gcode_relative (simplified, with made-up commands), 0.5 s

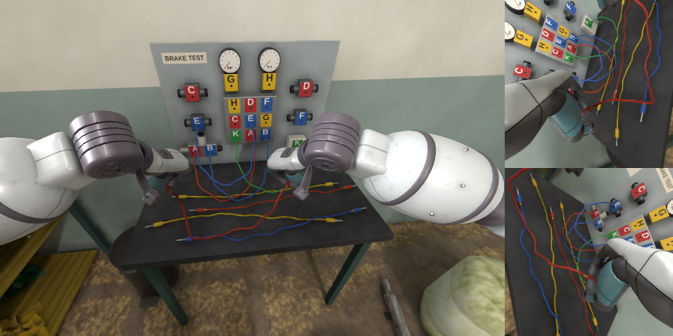R 687 -132 155, 25 -29 -92, 74 67 -1, 0, tips 23 43 133, 28 70 135, 9 56 79. L 665 212 172, 20 37 -91, -83 56 5, 0, tips 24 -43 133, 27 -71 135, 9 -56 79. Base. Head -3 38. Camera 255 -4 556, 79 -3 -62, -4 -100 0

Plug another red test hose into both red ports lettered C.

T1 G91 G1 X37.3 Y44.5 Z66.0 A-4.3 B2.5 C18.3 S0.0
T1 M100 (index) 0.7 -2.0 0.0
T2 G91 G1 X43.4 Y-56.4 Z54.7 A1.3 B2.9 C-17.8 S0.0
